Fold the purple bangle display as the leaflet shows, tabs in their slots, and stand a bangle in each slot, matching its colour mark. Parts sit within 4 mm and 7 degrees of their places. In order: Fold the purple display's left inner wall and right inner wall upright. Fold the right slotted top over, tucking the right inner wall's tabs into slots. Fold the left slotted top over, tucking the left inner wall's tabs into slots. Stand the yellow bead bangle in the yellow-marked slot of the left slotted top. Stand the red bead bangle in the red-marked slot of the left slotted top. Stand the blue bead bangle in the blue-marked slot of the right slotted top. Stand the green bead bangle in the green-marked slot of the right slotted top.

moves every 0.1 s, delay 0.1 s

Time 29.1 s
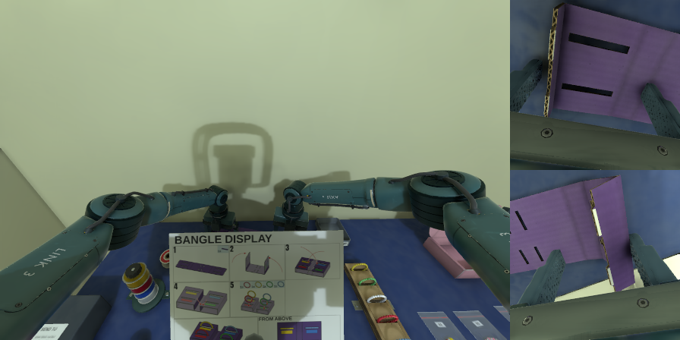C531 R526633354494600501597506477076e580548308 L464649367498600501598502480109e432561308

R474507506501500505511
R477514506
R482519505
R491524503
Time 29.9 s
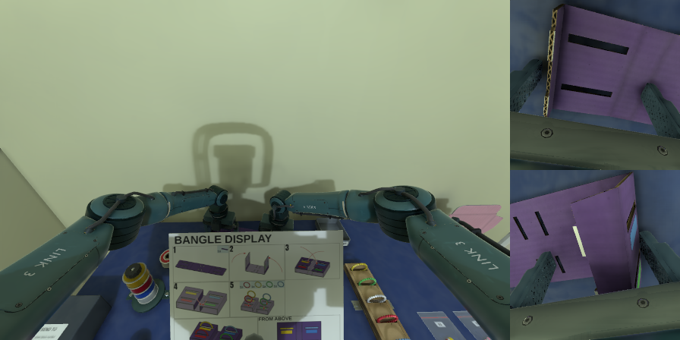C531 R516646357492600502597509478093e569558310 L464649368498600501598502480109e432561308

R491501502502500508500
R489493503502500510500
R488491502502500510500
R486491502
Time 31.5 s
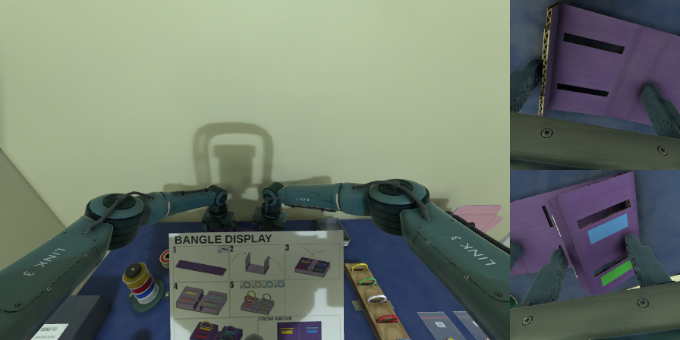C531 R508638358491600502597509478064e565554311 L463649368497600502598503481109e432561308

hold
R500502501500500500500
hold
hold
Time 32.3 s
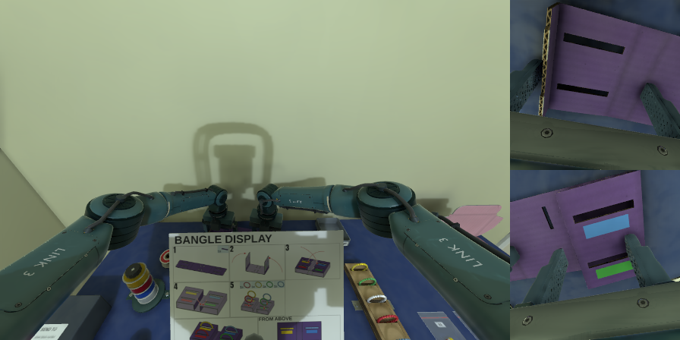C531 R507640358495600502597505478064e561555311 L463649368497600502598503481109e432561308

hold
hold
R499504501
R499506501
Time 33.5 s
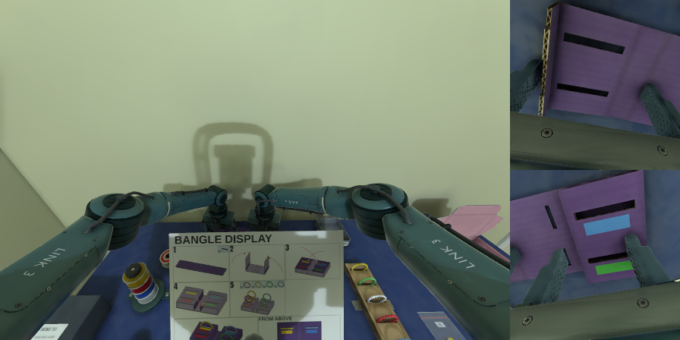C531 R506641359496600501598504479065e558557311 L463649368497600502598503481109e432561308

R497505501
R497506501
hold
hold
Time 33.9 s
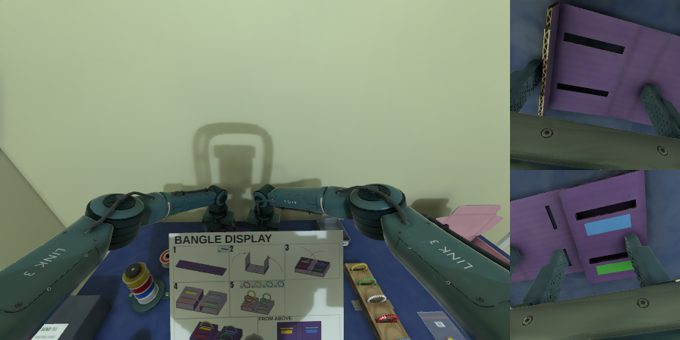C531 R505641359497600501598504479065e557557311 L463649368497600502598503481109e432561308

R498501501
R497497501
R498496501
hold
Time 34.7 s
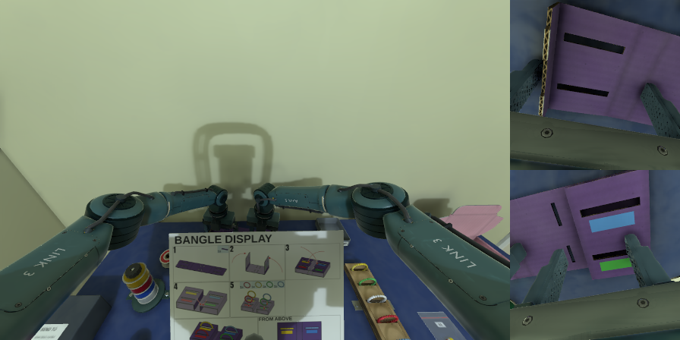C531 R505639358495600501598505479064e558556311 L464649368498600501598503481109e432561308

R532496493499500496540e524486500
R533499492499500499533e528490499
R532504493
R528508494
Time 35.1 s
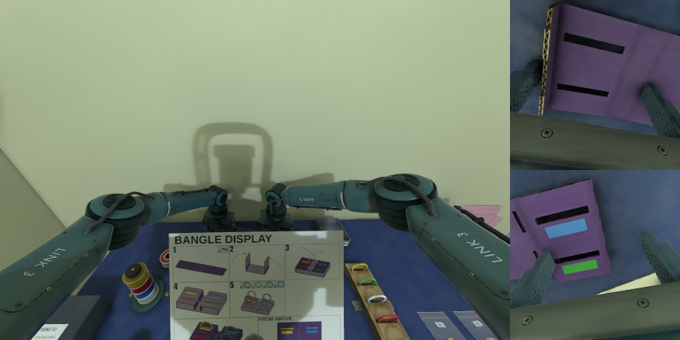C531 R520638355500600500598501478104e570551310 L464649368498600501598503481109e432561308

R518512496
R509513499 L501508497
R503513500 L499502499499501499500
R502515500 L497495500498502496460
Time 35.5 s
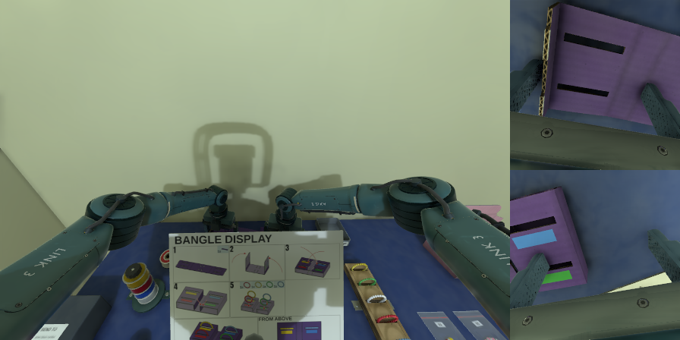C531 R524641354499600501598502478110e574552310 L464649368498600501598502481109e432561308

L492493503498502495460
R503512500 L490496504499501495460
R503504500 L489501504499500496463
R504495499 L491502503
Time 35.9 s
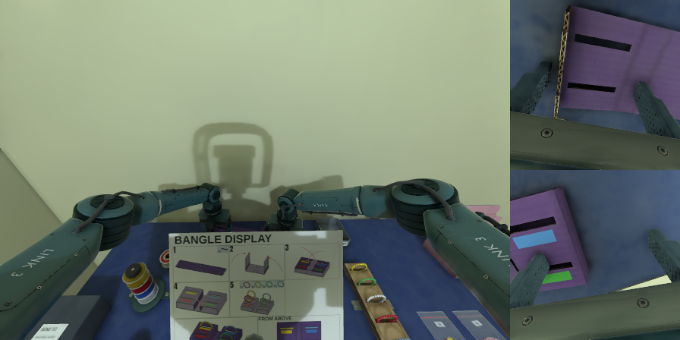C531 R524642354496600501598504479110e575552309 L460647368506600499597494479081e427561307

R507490498 L491502503499500499500
R510490498 L492501501
R513497497 L494501501500500499500
R513506497 L497502501500500498500
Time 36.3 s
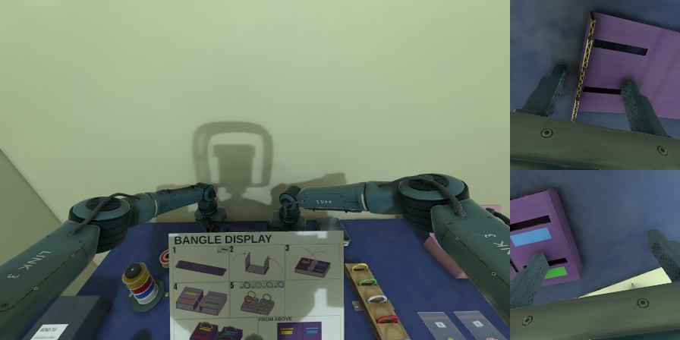C531 R528639353499600500598501478110e578550308 L457647369508600498597492479062e426562306

R507513498 L500502501
R503517499 L502502500
R500512500
hold
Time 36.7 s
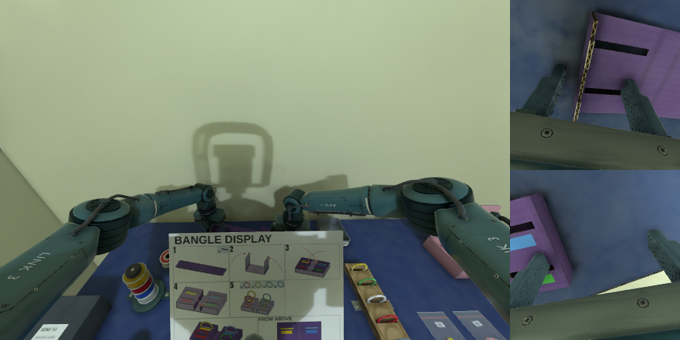C531 R530642353498600501598503478109e579552308 L457648369509600498597491479062e426563307

R501511499
hold
hold
hold
L500502501
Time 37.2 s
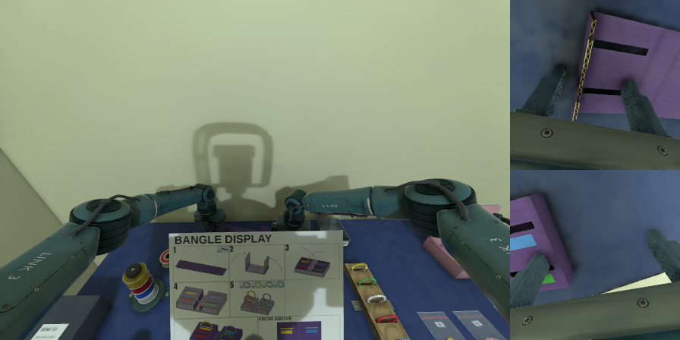C531 R530642353496600501598504478109e580552308 L457648369509600498597491479062e426563307

L500502502
hold
hold
hold
L508504499500499501500
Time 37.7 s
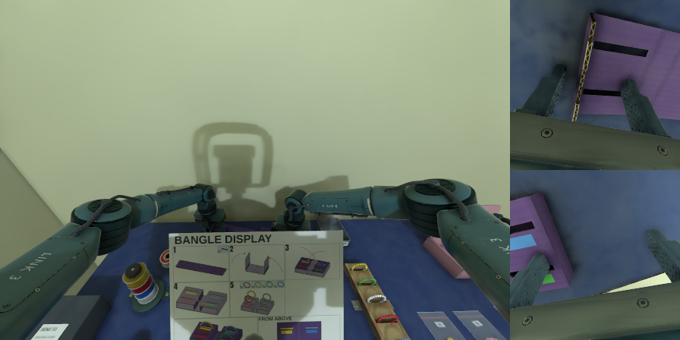C531 R530642353496600501598504478109e580552308 L457648369509600498597491479062e427563307

L516504497
L514497497
L507488499500500501500
L509483499500500501500e498485504
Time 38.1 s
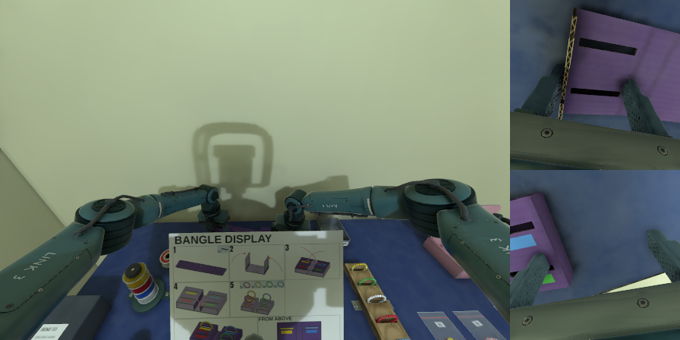C531 R530642353496600501598504478109e580552308 L461647368507600499598493480063e427562307

L510483498500500501500e499484504
L513483498500501501500
L515484497499501501500
L518486497
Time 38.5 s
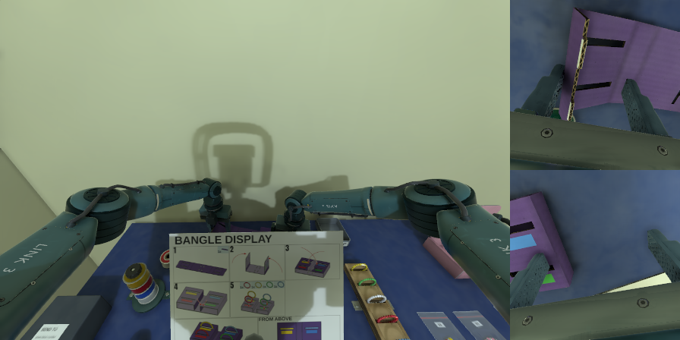C531 R530642353496600501598504478109e580552308 L464640368504600500598496479063e427555308

L520488496499500497507
L524492496499500495500
L525496495498500495514
L528502494498500494500
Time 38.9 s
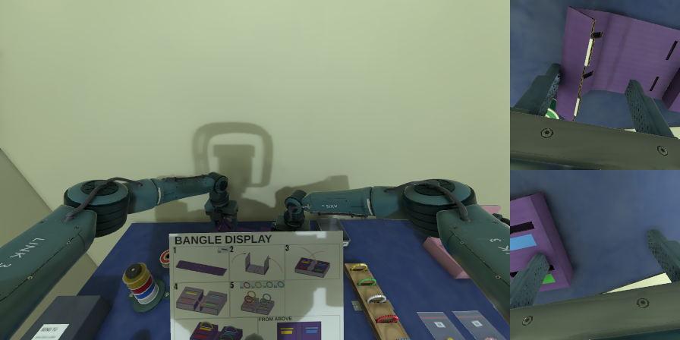C531 R530642353496600501598504478109e580552308 L470635366505600499598495480071e428554309

L527507495499500494511
L524515495
L519520497
L509525499499500500500
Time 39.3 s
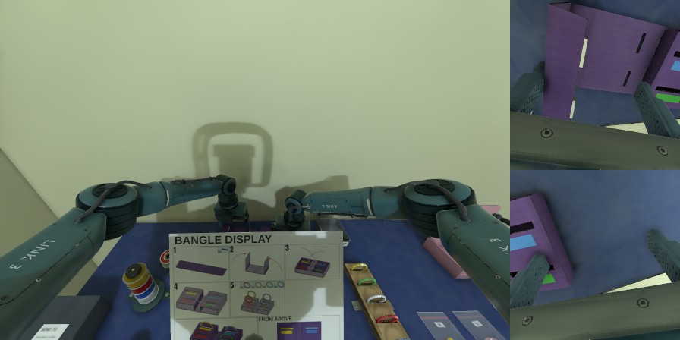C531 R530642353496600501598504478109e580552308 L481638364511599498597489480093e434558309

L501528500e513514499
L499526500500500500500
L503520500
L507510499499500496500
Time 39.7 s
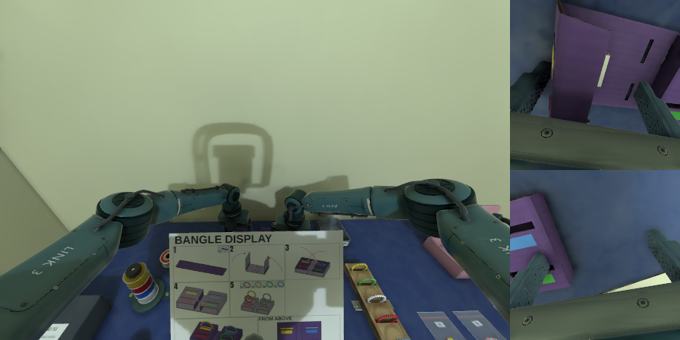C531 R530642353496600501598504478109e580552308 L481646364509600498597490480093e438561309

L510500498498501492500
L511494498498501491500
L513491498498501491500
L515492497498501493500
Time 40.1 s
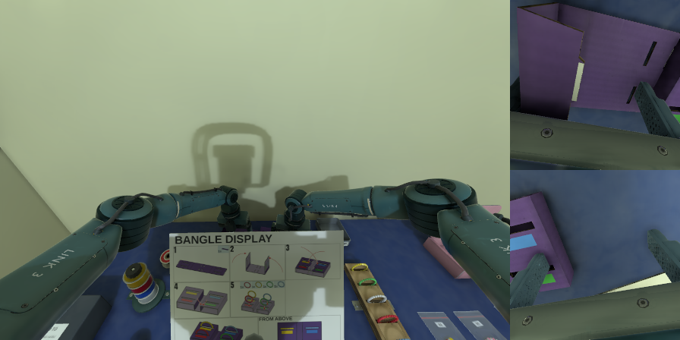C531 R530642353496600501598504478109e581552308 L482647364514599497597485480094e436562308

L517493496
L519494496
L522495495
L522496495
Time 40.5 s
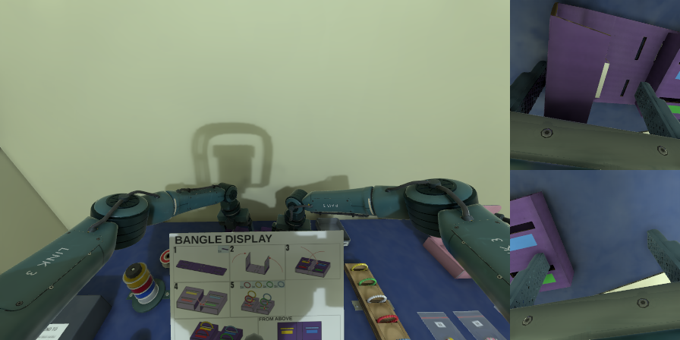C531 R531642353497600501598503478109e581552308 L484643364517599497597483480095e436561309

L521497495499501497500
L516499496499501499500
L507498498500501501471
L499495500500500502500
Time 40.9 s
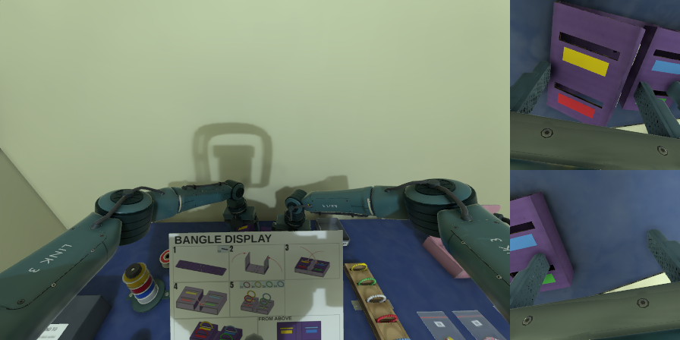C531 R530642353497600501597504478109e580552308 L489640362515599497597485480093e438558309

L496493501500500502500
L501501501501500504500
L506510500501500505500
L507511499500500504500
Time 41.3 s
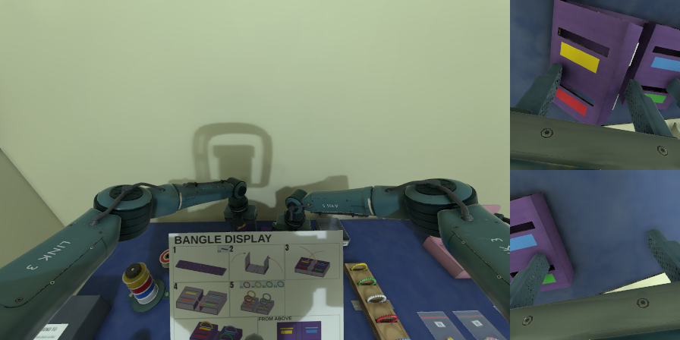C531 R530642353497600501597503478109e580552308 L489639362509600498597491480064e441558310

L502506500
L500503501500500500500
hold
hold
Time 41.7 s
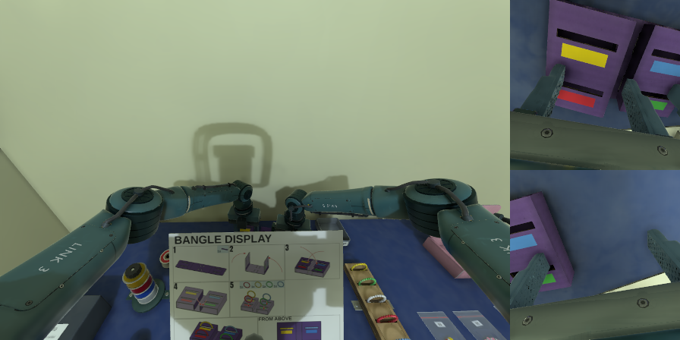C531 R530642353497600501598503478109e580552308 L491640362507600499598493480064e442558310

L499503502
L498504502
L498504503500500500500
L496504503500500501500
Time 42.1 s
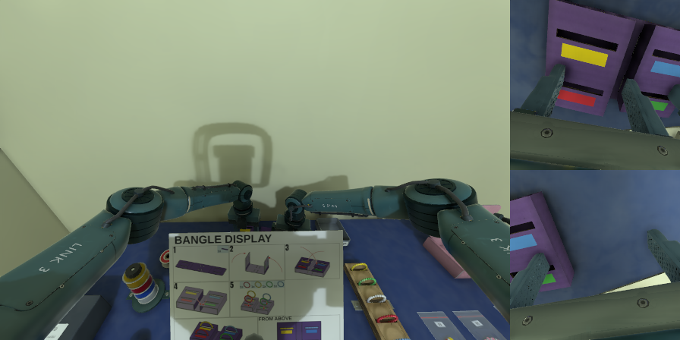C531 R530642354497600501597504478109e580552308 L490641362507600499598493479064e442558310

L495504503
L495504503
L496503503
L497503502500500500500
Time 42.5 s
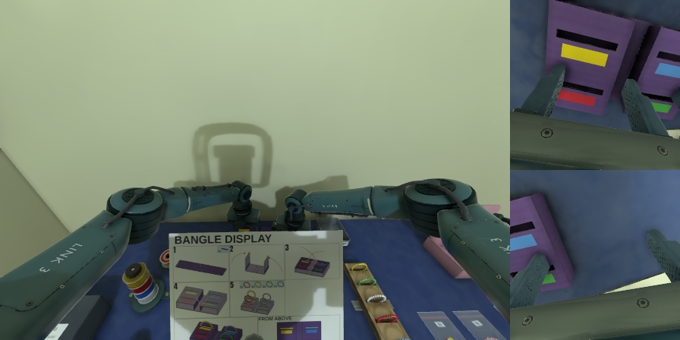C531 R530642354497600502597504478109e580552308 L489641363505600499598494479064e442559310

L498503502
hold
hold
L499505502
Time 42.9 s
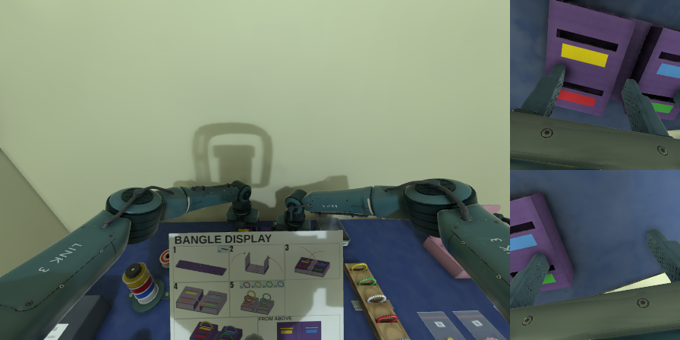C531 R530642354497600502597504478109e580552308 L489641363505600499598495479064e442558310

L500507502
hold
L501505501
L502505501
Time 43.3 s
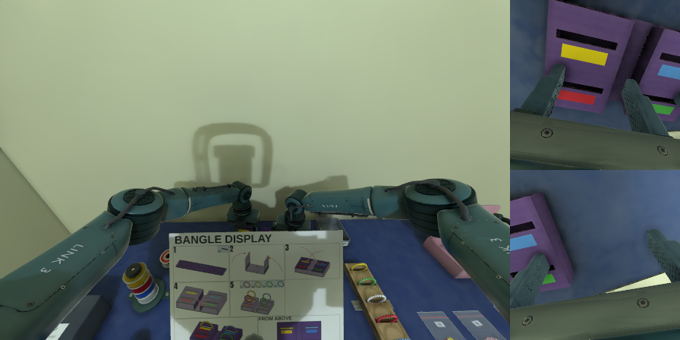C531 R530642354497600502597504478109e580552308 L489642363505600499598495480064e443559310

L503504501
L503504501
L503504501
L503504501
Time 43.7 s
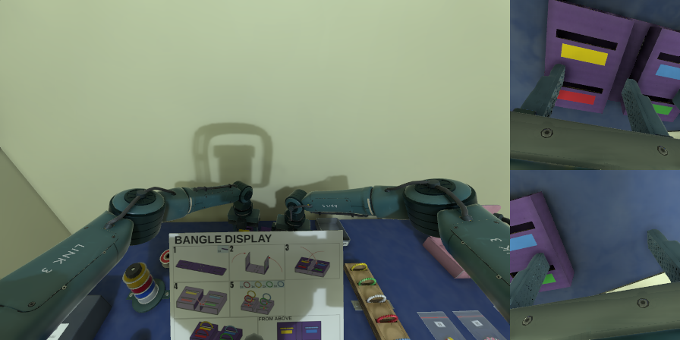C531 R530642354497600502597504478109e580552308 L490642363504600499598496480064e443559309

L504504500
L504505500
L504507500
hold
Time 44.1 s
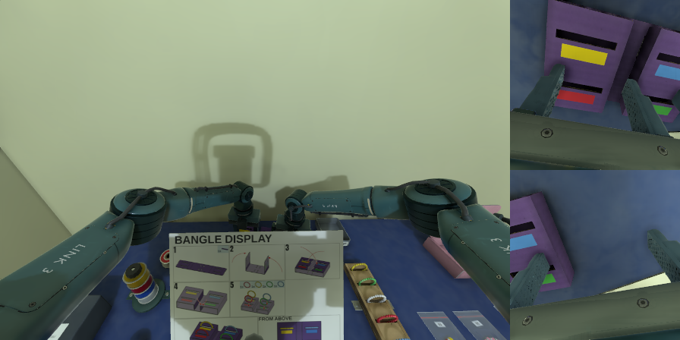C531 R530642354497600502597503478109e580552308 L490642363504600499598496480065e444559309

L503506500
L503502500
L503497500
L503497500
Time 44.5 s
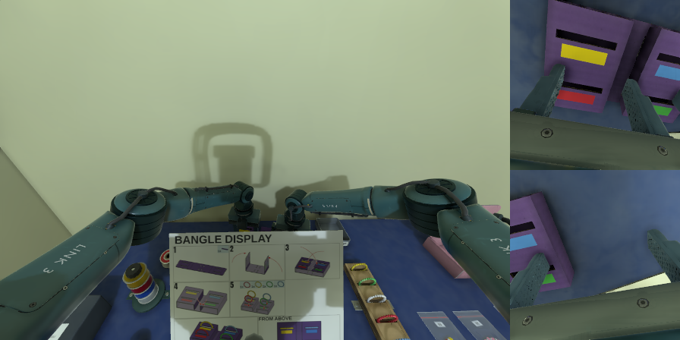C531 R530642353497600501597504478109e580552308 L490641362504600499598496480064e443559309

L500498502
R500510498498500496500
hold
hold
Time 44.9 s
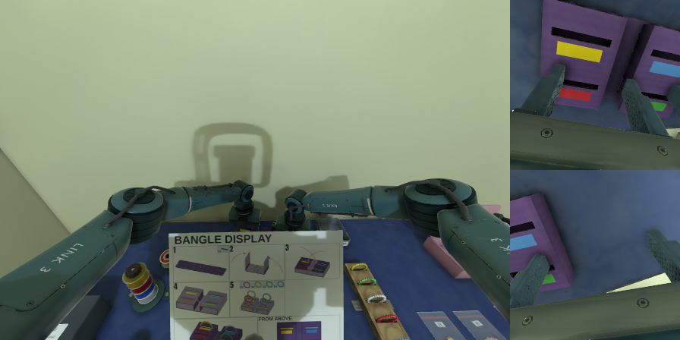C531 R530642353497600501597503478109e580552308 L491640362505600499598495479064e443558309

R499502498 L500502501500500500480
R501494498 L501502501
R506486497 L503505500e506500500
R514481497499502499500 L504507499
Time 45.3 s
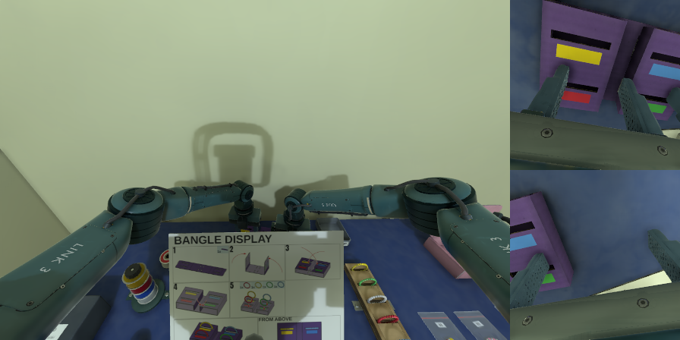C531 R530641352498600500598502478110e580551307 L491641362505600499598494479052e443558309

R521483496498508501500 L504510499
R526486497497515503460 L502515499
R528490497496519504460 L502515499
R529492498496519505460 L502513499
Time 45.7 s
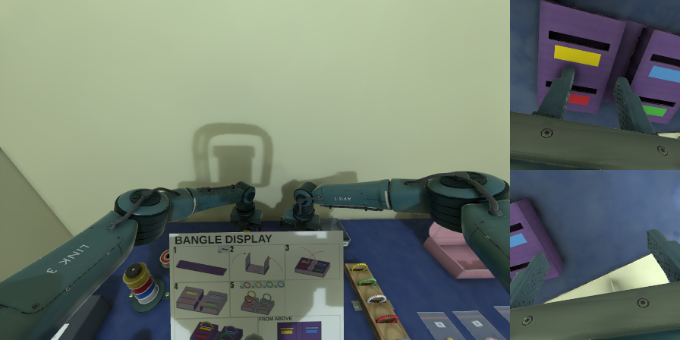C531 R538633351497600498594502467104e588546306 L492642363504600500598496480044e446559309

R529494498496519505460 L502505499
R530495498495519505460 L501494499
R530495498495519504460e521496486 L495478500498500497500
R530494497496519504466e520496486 L486465503498500496500
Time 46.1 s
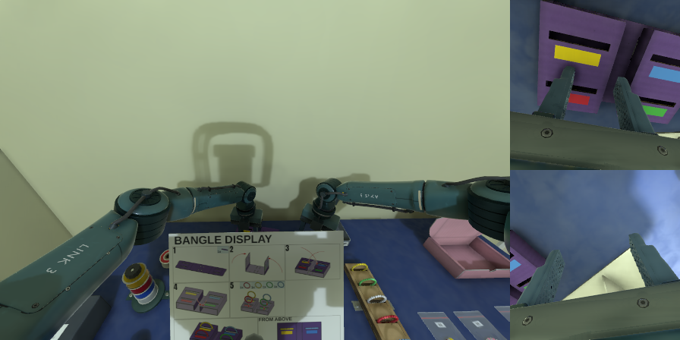C531 R551630349489599494581506442068e599545299 L492641362504600499598496479044e445558309

R529494497497519504500e520497485 L474469507498501494500
R529495497496519505500 L464481509497501493482
R530495498496519505500 L458490510496500493500e470497497
R530495497496519505500 L457493510496500493500e474500496
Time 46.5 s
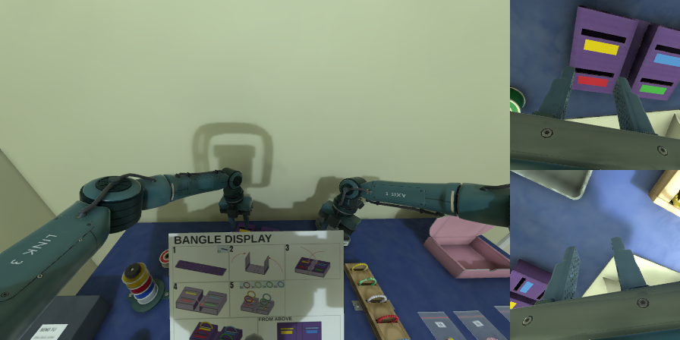C531 R565627348479597493558507419034e610544291 L480629365513599495597487479037e430552309

R530494496496519504500 L457493510496501493500e479503496
R529495495496518504500 L458495510496501493500e484503495
R528496492496518504500 L462495509497500494500e489505498
R527497488496519505500 L468496508497500494500e495507498
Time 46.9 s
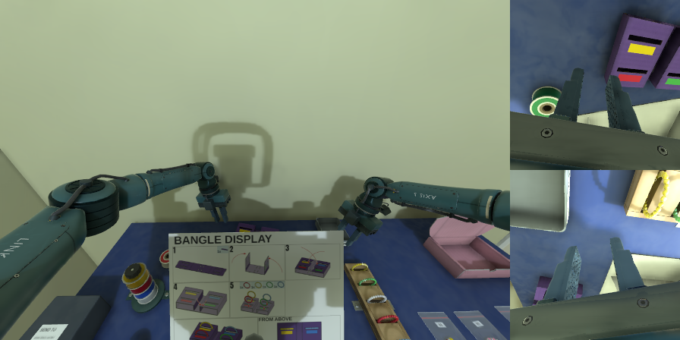C531 R576625347472596494537505407034e615544285 L464626368522597490595477479026e423553307

R522498482496519505500 L476497505496501493500
R515501477497518504500 L483497504496501494500
R507504475498512503500 L491498502498500496500
R502505477498507502500
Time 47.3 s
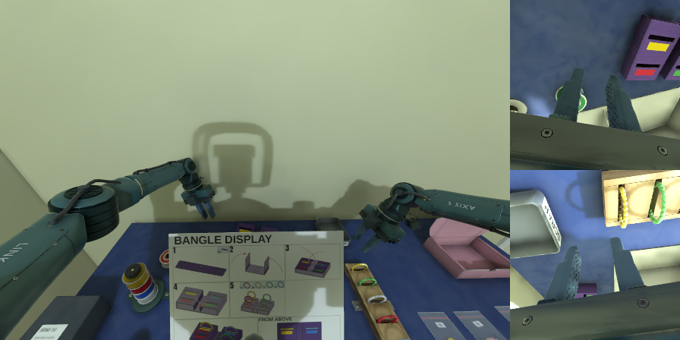C531 R586624339463593498508501400034e624544272 L452624371531594484592466480026e424556307

R500507483
R500508488
R501506494
R500502498
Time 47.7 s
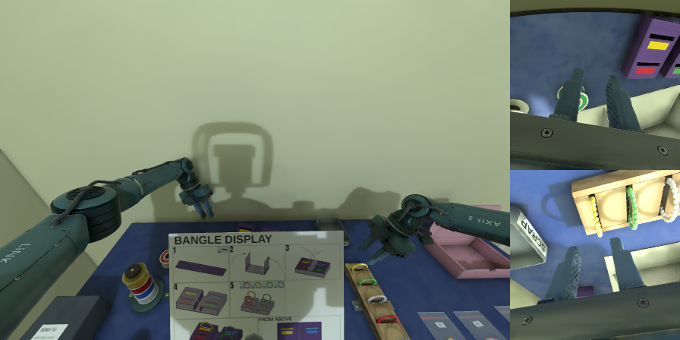C531 R586627332462593498504500400034e627545268 L452625371532593484592465481026e424556307

hold
hold
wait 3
R500499500 L500500499
hold
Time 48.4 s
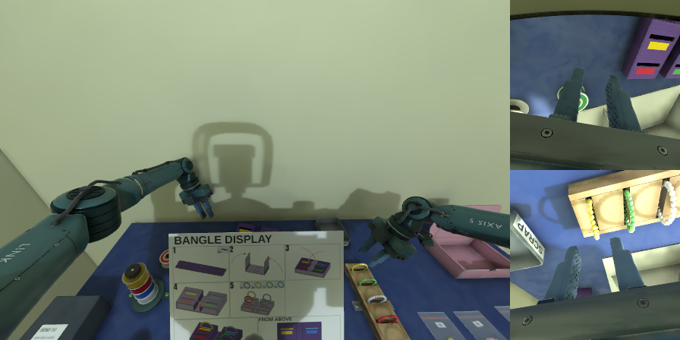C531 R586627332462593498504500400034e627545268 L452625371532593484592465481026e424556307

hold
hold
R501508499
R502517498
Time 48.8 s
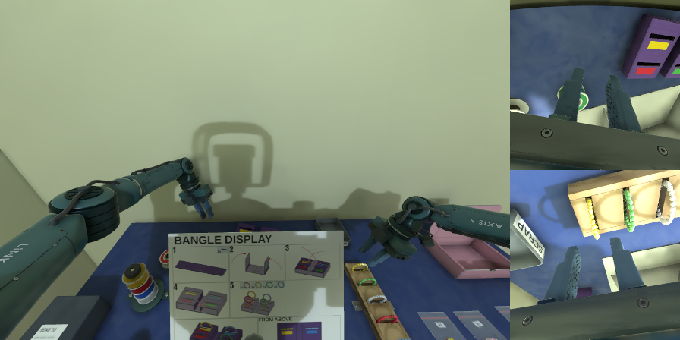C531 R586627332462593498504500400034e627545268 L452625371532593484592465481026e423556307

R502522497
R501521498
R500517499
R500513500501500499500
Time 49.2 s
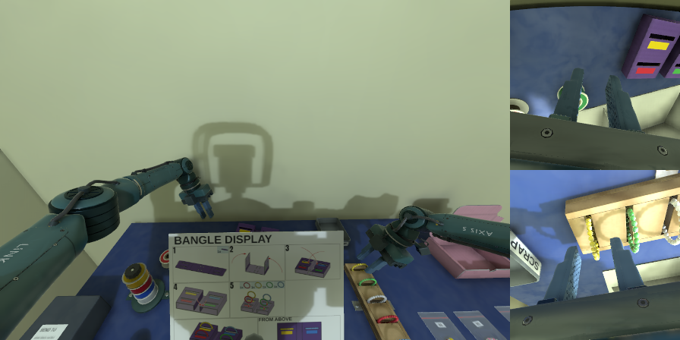C531 R586637331462593498504500400034e625548270 L452625371532593484592465481026e423556307

R500507500
R500502500500500500500
R500500500
hold
